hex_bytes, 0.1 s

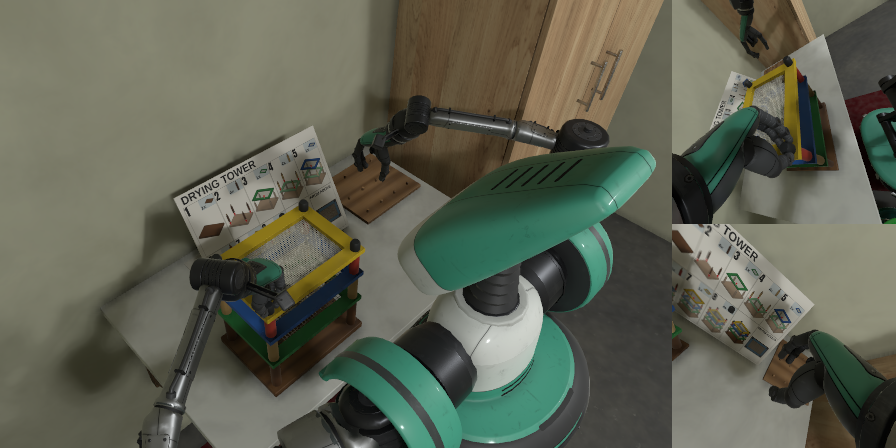R 102 874 1040, 2 100 -4, -71 4 70, 46, tips 15 16 125, 24 77 125, 6 77 125, -10 41 66, -22 39 60. L -110 843 616, -1 100 0, -40 0 -92, 12, tips 14 -32 124, 24 -59 125, 5 -59 124, -10 -43 56, -22 -42 51. Base. Camera 1139, 1 71 70, 100 -2 0

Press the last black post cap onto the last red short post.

80080080080080080085C8008008008008008008008008008008008008008008008068037E9800800800FED7FE82180D800800800800800800800800800800800800800800800
